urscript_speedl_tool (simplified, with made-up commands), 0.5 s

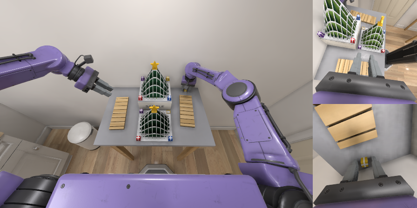R 229 600 572, 4 99 14, -97 0 23, 40. L -225 369 338, 65 76 0, 0 1 -100, 24. Base. Head 0 54. Camera 1501, 0 81 58, 100 0 0

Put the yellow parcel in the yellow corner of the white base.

right: speedl(in_tool([0.000, -0.001, -0.011, 0.00, 0.00, 0.00]), a=5)
right: rq_move(217)
left: speedl(in_tool([0.000, 0.000, 0.000, 0.00, 0.00, 0.00]), a=5)
left: rq_move(190)
set_base([0.000, 0.000, 0.000])
set_head([0.00, 0.00])
